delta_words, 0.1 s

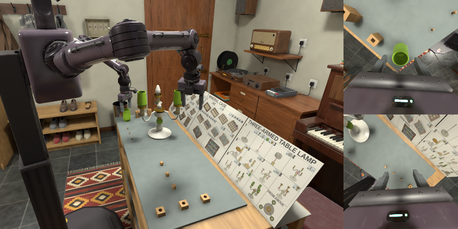R 95 343 864, 8 98 19, 91 1 -41, 68. L -330 599 1432, 0 100 0, -43 0 -90, 76. Base. Camera 714, 1 41 91, 100 -1 0

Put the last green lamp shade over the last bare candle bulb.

R right 1 tipaway 0 L right 1 down 24 away 1 tipaway 0 B500500500
